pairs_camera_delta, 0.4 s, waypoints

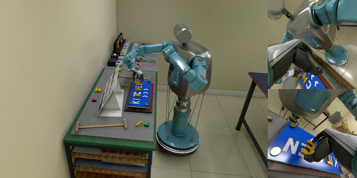R 38 -73 1883, -2 86 51, 92 22 -32, 35, tips 14 11 124, 15 79 125, 6 45 63. L 281 -127 1589, -2 86 50, -39 46 -80, 51, tips 15 -2 125, 15 -92 125, 6 -44 74. Base. Camera 1820, 2 -86 -50

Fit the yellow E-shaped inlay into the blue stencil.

R: position x=+7 y=+17 z=+6 rotation rx=+0.2 ry=-13.0 rz=-7.7 grip=-15 thumb thumb_x=+1 thumb_y=+17 thumb_z=-2 index index_x=+2 index_y=-17 index_z=-2 middle middle_x=+0 middle_y=+0 middle_z=+0 | L: position x=+0 y=+0 z=+0 thumb thumb_x=+0 thumb_y=+0 thumb_z=+0 index index_x=+0 index_y=-1 index_z=+1 middle middle_x=+0 middle_y=+0 middle_z=+0 | base forward=+0 left=+0 turn_left=+0.0
